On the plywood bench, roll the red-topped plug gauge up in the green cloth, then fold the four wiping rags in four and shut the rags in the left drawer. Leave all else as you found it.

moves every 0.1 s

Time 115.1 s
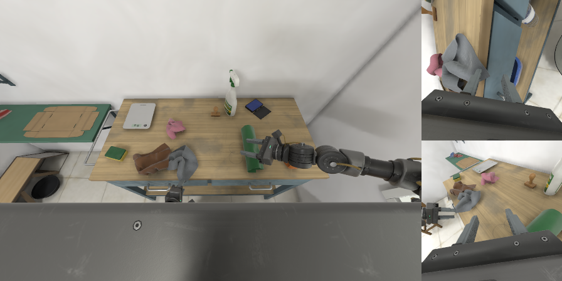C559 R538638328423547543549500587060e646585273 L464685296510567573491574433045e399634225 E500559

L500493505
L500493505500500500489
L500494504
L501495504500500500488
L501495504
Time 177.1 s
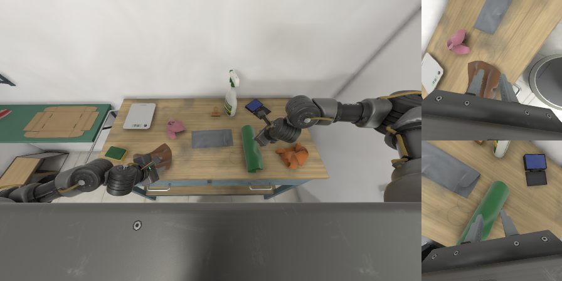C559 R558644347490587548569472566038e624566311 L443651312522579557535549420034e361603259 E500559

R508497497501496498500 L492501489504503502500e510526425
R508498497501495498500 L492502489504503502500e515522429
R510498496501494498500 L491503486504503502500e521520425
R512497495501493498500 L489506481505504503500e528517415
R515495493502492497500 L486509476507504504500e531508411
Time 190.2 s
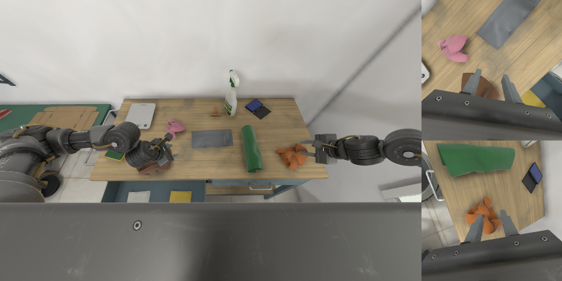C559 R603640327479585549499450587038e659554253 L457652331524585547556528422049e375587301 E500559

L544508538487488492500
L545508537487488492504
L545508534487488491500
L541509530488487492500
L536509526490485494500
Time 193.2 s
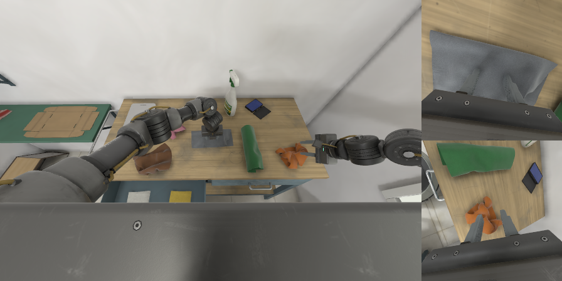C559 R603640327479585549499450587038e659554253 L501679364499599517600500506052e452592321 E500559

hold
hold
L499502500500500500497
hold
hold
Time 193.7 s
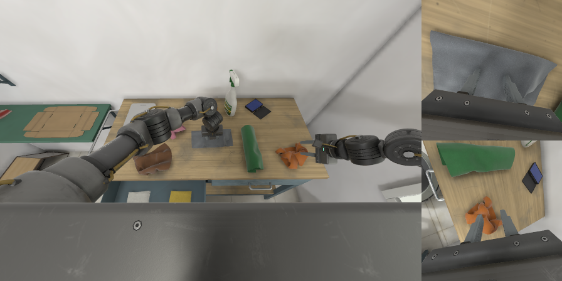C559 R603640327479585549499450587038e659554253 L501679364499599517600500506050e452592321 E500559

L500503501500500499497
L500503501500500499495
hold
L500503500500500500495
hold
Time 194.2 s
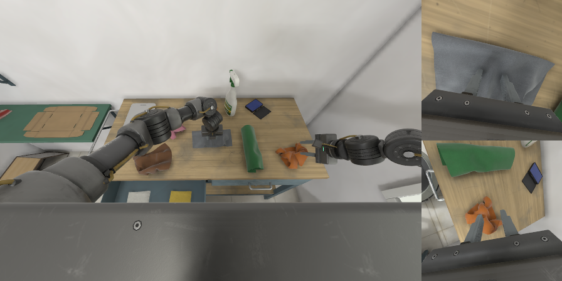C559 R603639327479585549499450587038e659554253 L501679364499599517600500506041e452592321 E500559

L500502500500500500495
hold
L499503500500500500495
hold
L499503500500500500495
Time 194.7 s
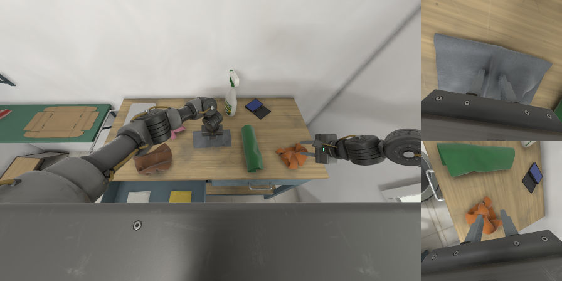C559 R603639327479585549499450587038e659554253 L501679364499599517600500506027e452592321 E500559

hold
L499503500500500500496
hold
L499502500500500500497
hold
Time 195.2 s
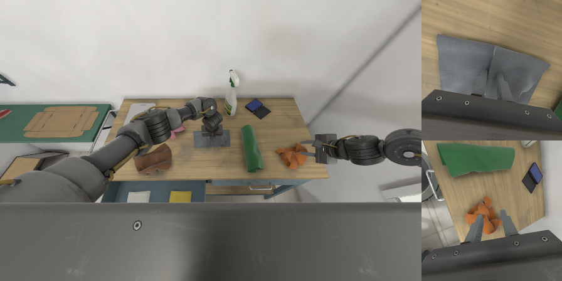C559 R603639327479585549499450587038e659554253 L501679364499599517600500506021e452592321 E500559

L499503500500500500497
hold
L499503499500500500495
hold
L499503500499500500495
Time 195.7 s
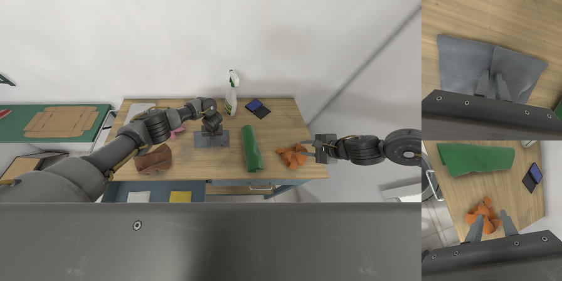C559 R603639327479585549499450587038e659554253 L501679364500599517600499506010e452593321 E500559

hold
L499503500500500500497
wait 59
L500501500
L499502500
hold
hold
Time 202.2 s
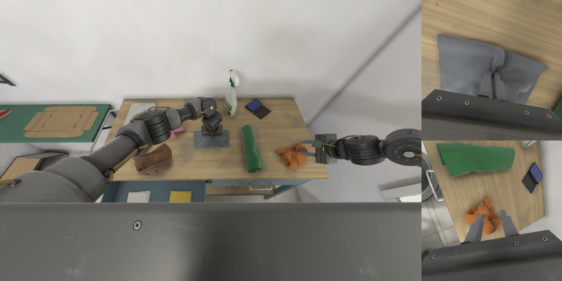C559 R603639327479585549499450587038e659554253 L501679364500599517600499506006e452593321 E500559

L500501500
L500499500
L500494500500500500495
L500488500500500499500
L500481500500500498500
L500476500500500497500
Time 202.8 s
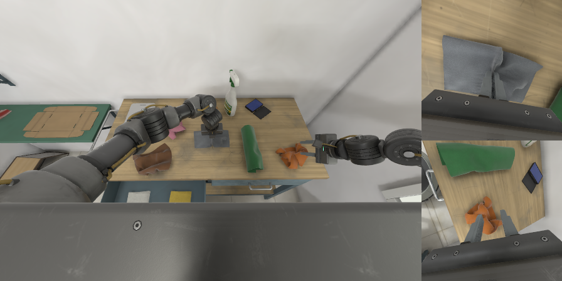C559 R603639327479585549499450587038e659554253 L501674364501599517600498506003e450591322 E500559

L499474500500501497500
L499473500500501496500
L499473500500500496500
L499472500500500495500e484487508
L500472499500500495500e484482509
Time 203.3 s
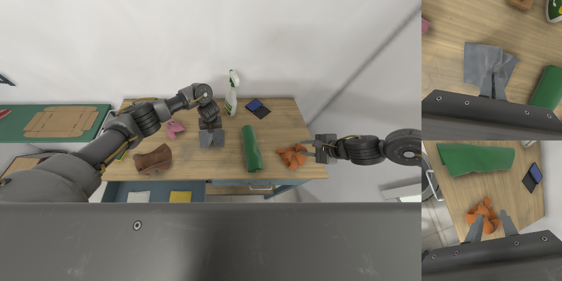C559 R603639327479585549499450587038e659554253 L501662364507598517600492506003e442587325 E500559

L499472498500500495500e483481509
L499475498500501495500e484481508
L499479499500501496500e486482507
L499485499500500497500e490485506
L500490499500500498500e493489504
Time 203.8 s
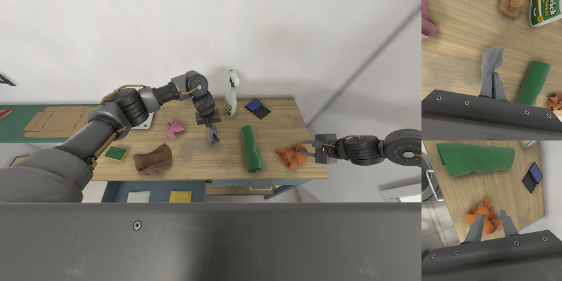C559 R603640327479585549499450587038e659554253 L501650363515597518599484505003e435578329 E500559

hold
L500498500
hold
hold
hold
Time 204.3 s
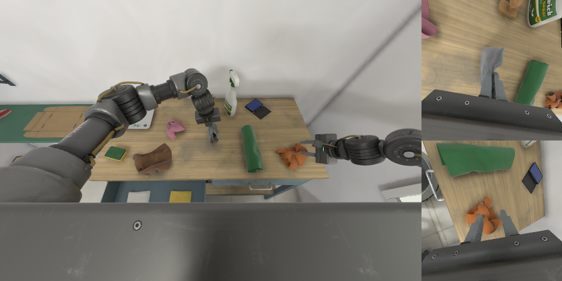C559 R603639327479585549499450587038e659554253 L501648363516597518598483505003e434577329 E500559

hold
hold
hold
hold
hold
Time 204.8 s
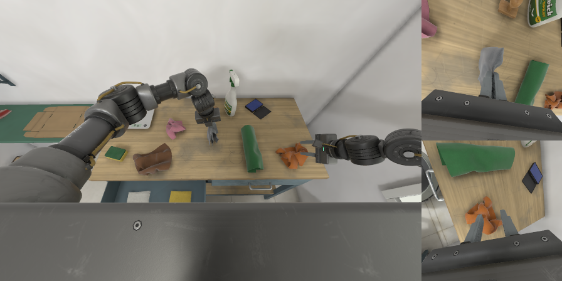C559 R603639327479585549499450587038e659554253 L501648363516597518598483505003e434577329 E500559

hold
hold
hold
hold
hold
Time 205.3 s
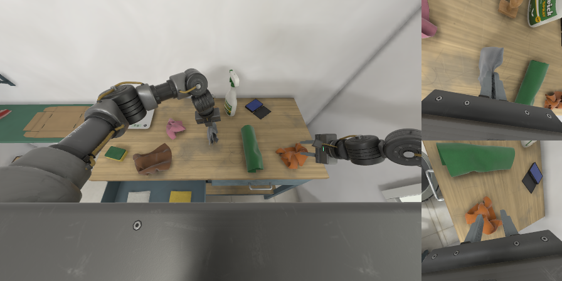C559 R603639327479585549499450587038e659554253 L501648363516597518598483505003e434577329 E500559

hold
hold
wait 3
R500500501
R500500502 B498500500
R500500505 B495500500
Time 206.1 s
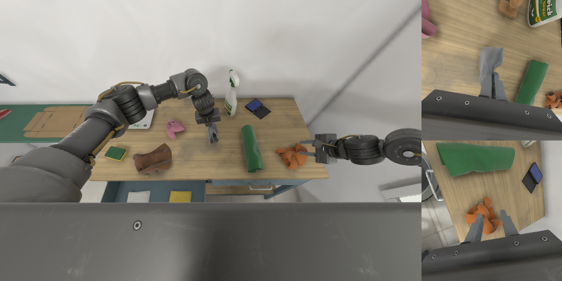C559 R603640327479585549499450587038e659554253 L501648363516597518598483505003e434577329 E500559

R500499506 B493500500
R500499508 B492500500
R500499510 B490500500
R499500512 B489500500
R499500514 B487500501
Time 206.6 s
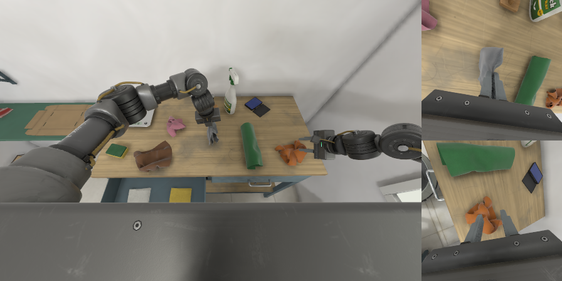C559 R603640332479585549499450587038e658555257 L501648363516597518598483505003e434577329 E500559

R500500515 B486500501
R500499516 B485500500
R500499516 B485500500
R500499517 B484500500
R500500518 B484500500
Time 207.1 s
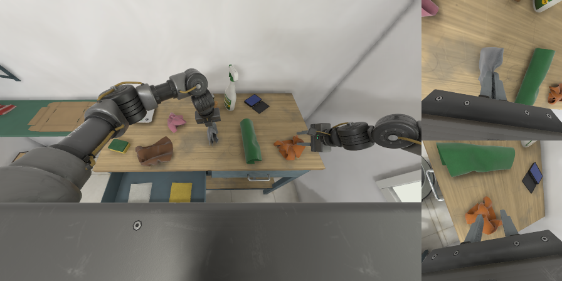C559 R603640339479585549499450587038e657557262 L501648363516597518598483505003e434577328 E500559

R500500518 B484500500
R499500517 B484500500
R500500515 B485500500
R499499515 B486500500
R500499514 B488500500
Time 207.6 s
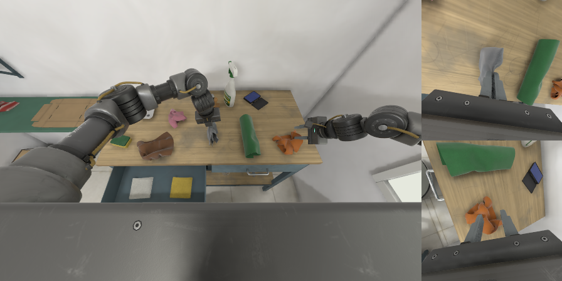C559 R603640348479585549499450587038e655559269 L501648363516597518598483505003e434577329 E500559

R500500513 B489500500
R500500511 B490500500
R500500509 B492500500
R499500507 B494500500
R500500505 B495500500
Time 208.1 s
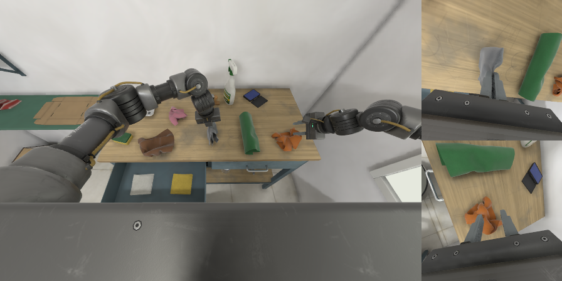C559 R603640354479585549499450587038e653560273 L501648363516597518598483505003e434577329 E500559

R500500503
hold
hold
hold
hold
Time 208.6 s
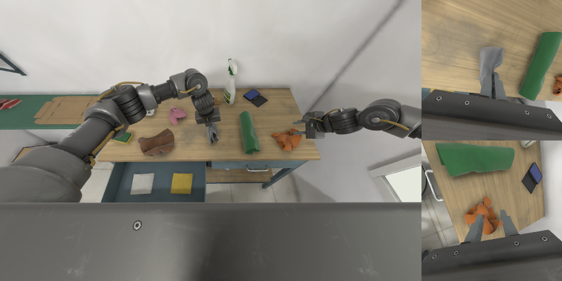C559 R603640354479585549499450587038e653560273 L501648363516597518598483505003e434577329 E500559

hold
L498499497500500499500
L496498495500501498500e489496501
L492498491500502496500e478494501
L489497487500503494500e470493500
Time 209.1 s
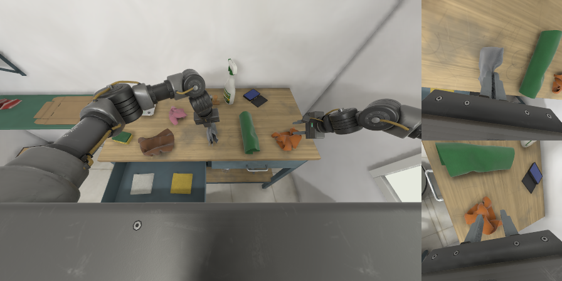C559 R603640354479585549499450587038e653560273 L499647361518597518598481503003e430575329 E500559

L484496480500504492500e461497497
L482495476500504491500e456501493
L479496471499504491500e453508488
L477497468499504492500
L477498466499503494500
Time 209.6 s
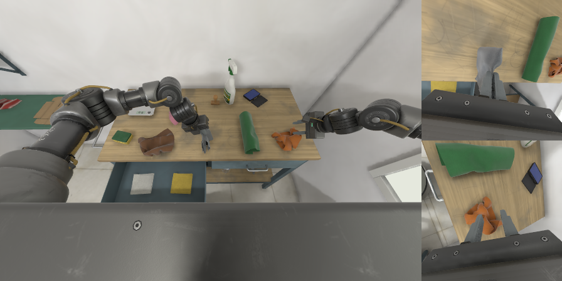C559 R603639354479585549499450587038e653560273 L490646349532593517595468497003e409577325 E500559

L478499465499501496500
L480501463
L480502462499501498500
L481503463
L481503463
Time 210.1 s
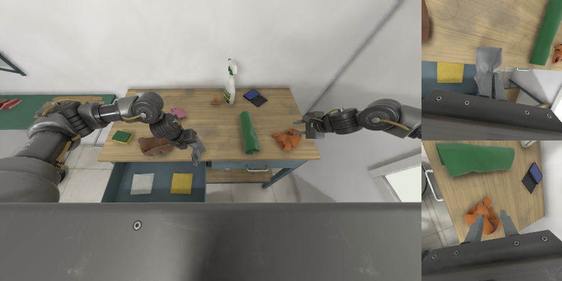C559 R603640354479585549499450587038e653560273 L480646330537592515593463496003e393581317 E500559

L481504463499500499500e479504486
L481505463
L481507465499500498500
L480510469
L480519474499499500500
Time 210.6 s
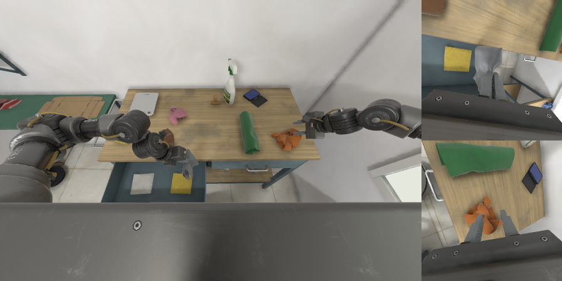C559 R603640354479585549499450587038e653560273 L470649313539591514592461496003e382585308 E500559

L481528478499499501500
L484535483499499502500
L486538488499498502500
L489536493499498502500
L491533497
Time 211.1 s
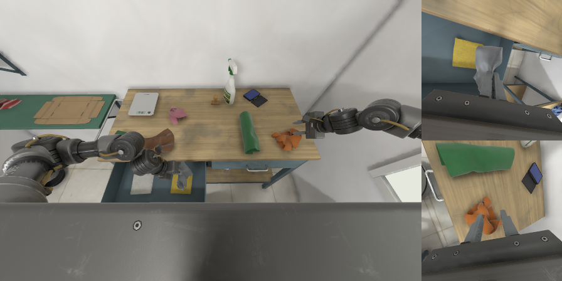C559 R603640354479585549499450587038e653560273 L463666305536592513593464500003e375595295 E500559

L493529499501499501500
L494525500501499501500
L496520501
L498515501500499500500
L499510500
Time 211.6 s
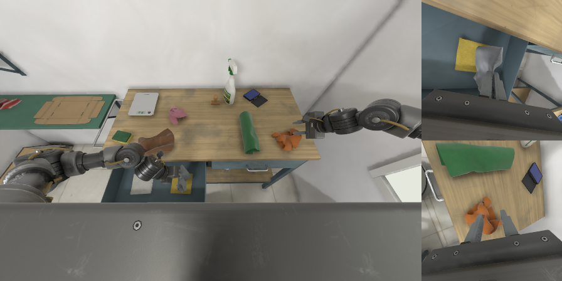C559 R603639354479585549499450587038e653560273 L460678305534593514594466501003e374601288 E500559

L500507499
hold
L500501500
hold
hold
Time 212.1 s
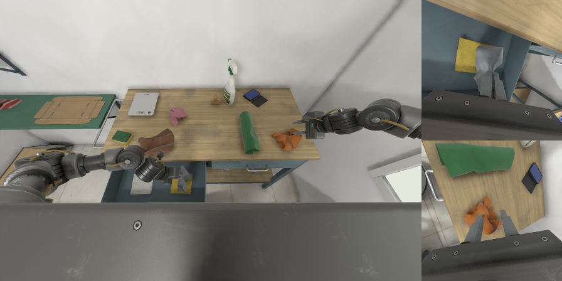C559 R603640354479585549499450587038e653560273 L460680305534593514594466501003e374602286 E500559

hold
hold
hold
L500501500
L499503500
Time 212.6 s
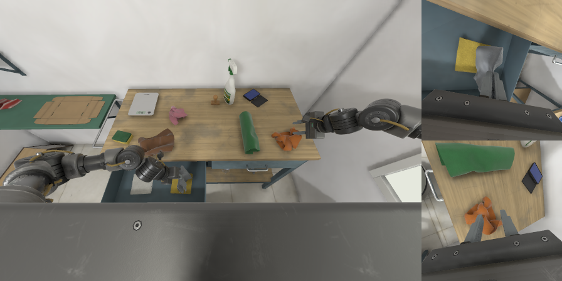C559 R603640354479585549499450587038e653560273 L460680305534593514594466501003e374602286 E500559

L498507500
L496510500
L494513500
L492515501500500499500
L488516500500500498500
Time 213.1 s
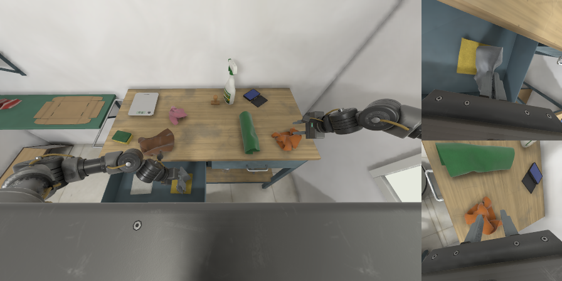C559 R603640354479585549499450587038e653560273 L458684305534593514594465501003e373604283 E500559

L485516500500500496500
L481514500500500495500
L480511500500500495500
L479510499500500494500
L479510500499500494500
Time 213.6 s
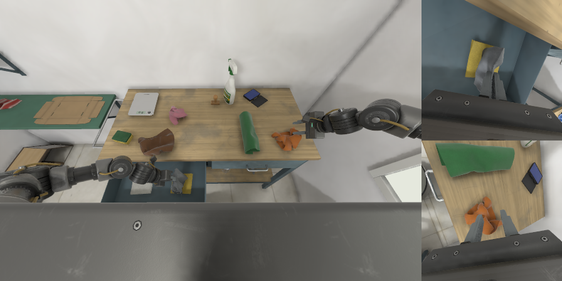C559 R603639354479585549499450587038e653560273 L449692305541590514591458501003e366602274 E500559

L480510500499501494500
L480510500500501494500
L480511499500500494500
L479511499500500493500
L480511500499500493500
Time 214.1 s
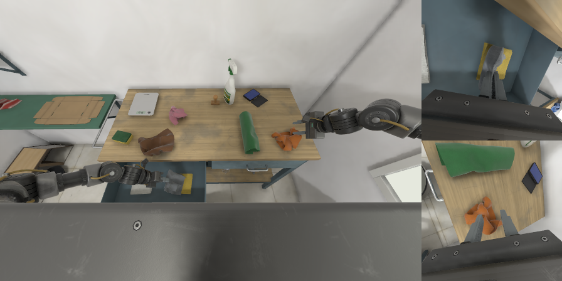C559 R603640354479585549499450587038e653560273 L439697305551585512586449501003e362600268 E500559

L479511500499500494500
L480511500500500494500
L480511499500501494500
L480511499499500494500
L479511501499500494500
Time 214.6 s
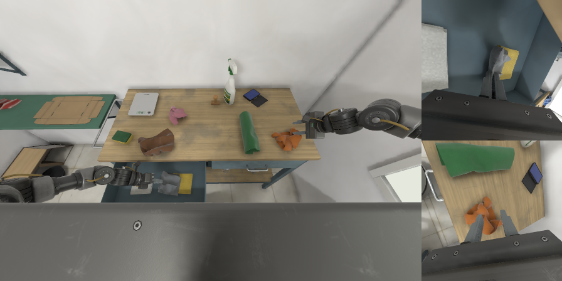C559 R603640354479585549499450587038e653560273 L428703304560579511580440501003e360600265 E500559

L480512500500500495500
L481512500500501495500
L483511499499501495500
L484510500499500496500
L487508500500500497500
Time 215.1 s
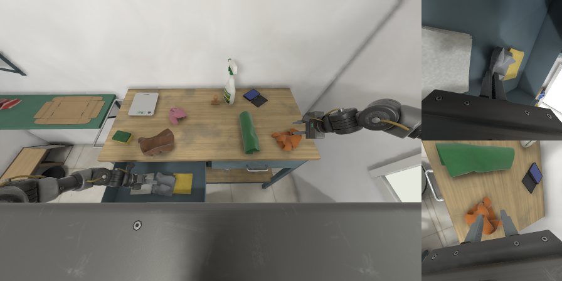C559 R603639354479585549499450587038e653560273 L420708304566574510574433501003e362602265 E500559

L489506500500500498500
L493504500500500498500
L496503500
hold
hold
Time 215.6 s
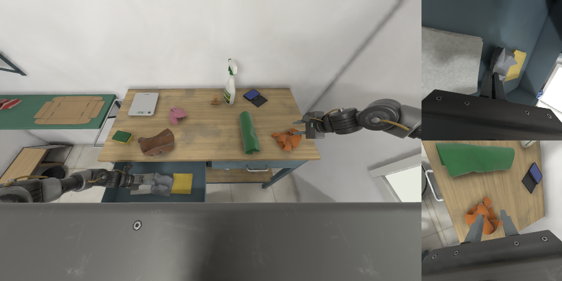C559 R603640354479585549499450587038e653560273 L416711304569572510572431501003e363604266 E500559

hold
hold
L499500500500500499509
hold
L500500500500500500510
L500499499500500500505
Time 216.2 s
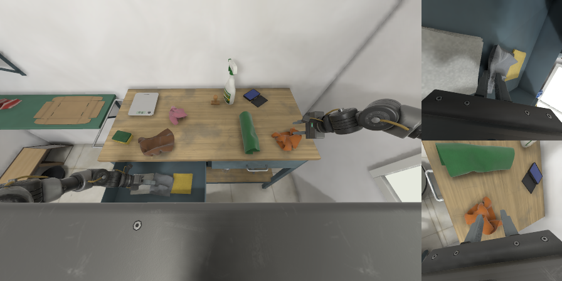C559 R603640354479585549499450587038e653560273 L416711304569572510572431501014e364604266 E500559

hold
L500499500
L500498500500500500509
L498498500
L494497500
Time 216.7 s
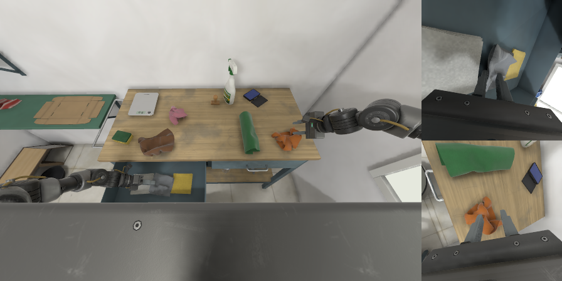C559 R603640354479585549499450587038e653560273 L415710304569571510572430501019e363603265 E500559

L490497500
L486496500
L484495500
L484487500500500502500e489484500
L485476500501500504500
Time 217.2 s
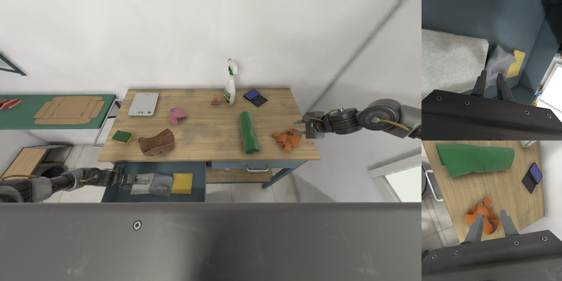C559 R603640354479585549499450587038e653560273 L408706304568573510573432501022e360600265 E500559

L488466500501500505504
L492459500502500506500
L495456501502501505500
L497454503503502505500
L498456504503502504500
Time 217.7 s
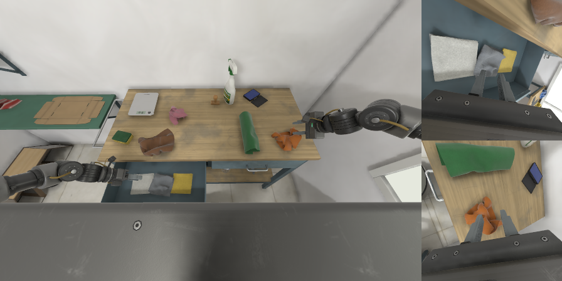C559 R603640354479585549499450587038e653560274 L404685305561578512579439497026e349582260 E500559

L499461505503502503500
L499470504502502502500
L500479503
L500488502
hold
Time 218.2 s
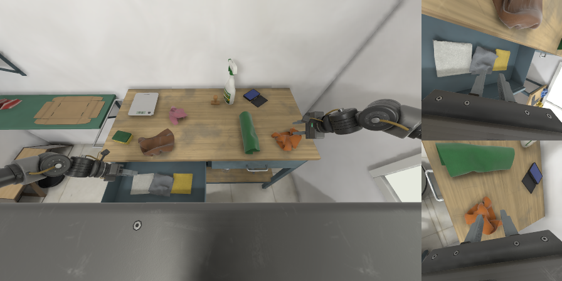C559 R603640354479585549499450587038e653560273 L404673307559580513581441494026e345573257 E500559

L500499500
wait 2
R502503500499500499500
R504507501498501499500
R508513502497501498500
R512519502496502496503
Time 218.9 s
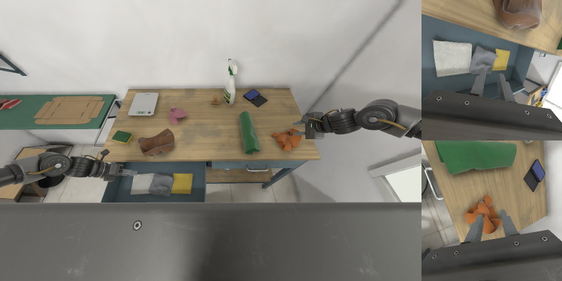C559 R605642355481586547499452588038e652560275 L404673307559580513581441494026e345573257 E500559

R516525502494502495500
R519529502493502494504
R517528502493502494500
R515524502494502495500
R511516501496502496500
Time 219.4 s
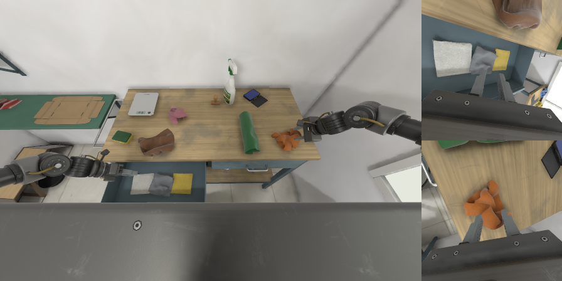C559 R613655356490592538498462593042e649565281 L404673307559580513581441494026e345573256 E500559

R507510501
R503505500499501499500
hold
hold
hold
R500501500498500499500
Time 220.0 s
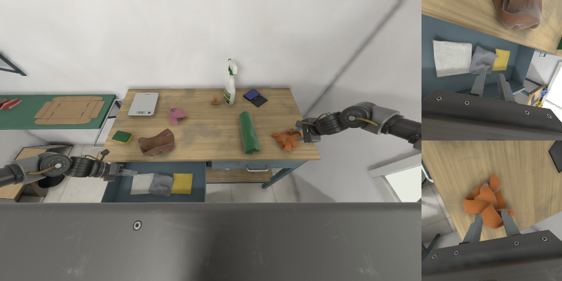C559 R615658356492593536499464593042e648566283 L404673307559580513581441494026e345573257 E500559

R500503501495501499505
R500507503491502500500
R501510504487502500506
R500514504483503499500
R500517504482503499503
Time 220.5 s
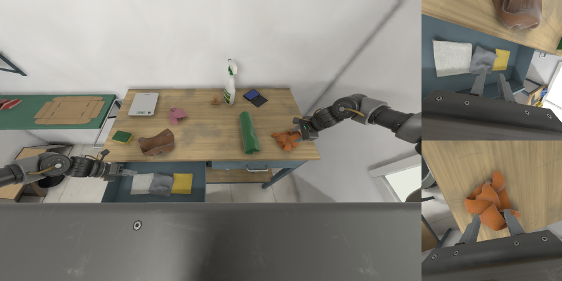C559 R615662357494598519501481598053e641568293 L404673307559580513581441494026e345573257 E500559

R499518503487503499500
R500519501
R501519500498501499500
R501517500500500500494
R500511501500500500500
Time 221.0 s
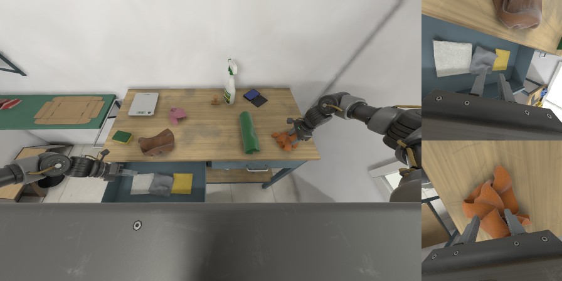C559 R615671358495600507504493600056e633573302 L404673307559580513581441494026e346573257 E500559

R500506500
hold
hold
R500499500500500500492
hold
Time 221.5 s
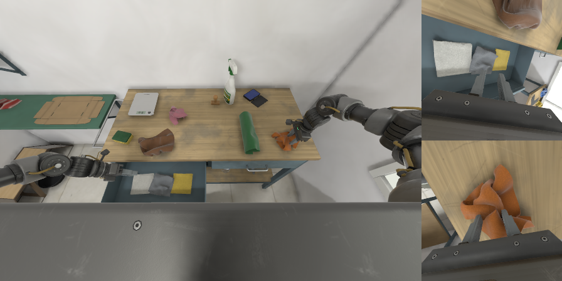C559 R615673358495600507504493600042e632574302 L404673307559580513581441494026e346573257 E500559

hold
R500500501500500500497
hold
hold
hold
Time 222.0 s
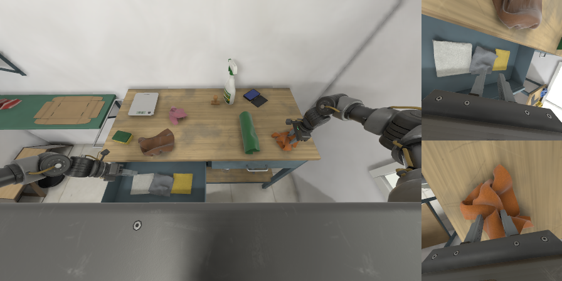C559 R615673358495600507504493600039e632573302 L404673307559580513581441494026e346573257 E500559

R500500500500500500494
hold
hold
hold
R500500500500500500492
hold
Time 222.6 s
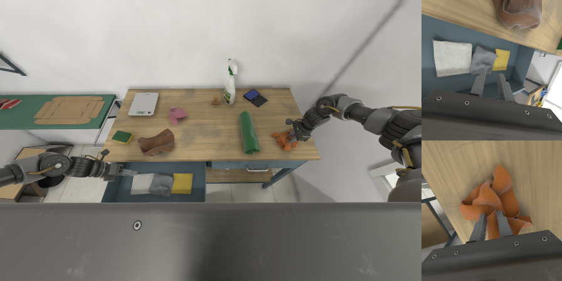C559 R615673358495600507504493600025e632574302 L404673307559580513581441494026e345573257 E500559

hold
hold
R500500500500500500492
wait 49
R500499500500500500493
hold
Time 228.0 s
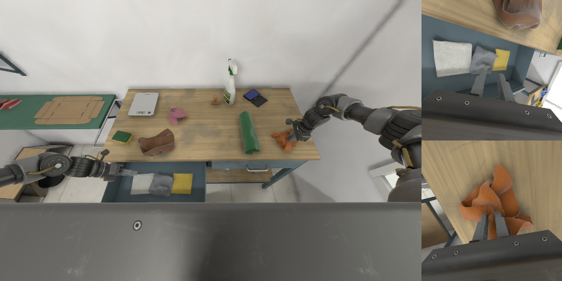C559 R615673358495600507504493600017e631574302 L404673307559580513581441494026e345573257 E500559

R500500501500500500493
hold
R500500500500500500497
hold
hold
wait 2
